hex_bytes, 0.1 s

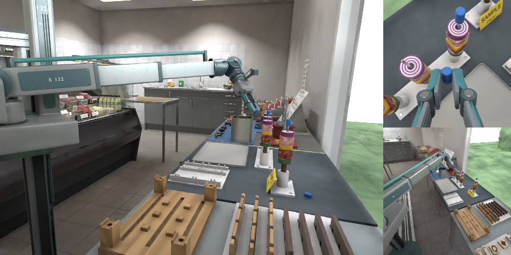R 261 131 1056, 36 76 -55, -83 0 -55, 13. Base. Camera 1167, 1 20 98, 100 -3 0

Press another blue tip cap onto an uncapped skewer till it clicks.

80D72479B83E8CF7CAFF4800800800
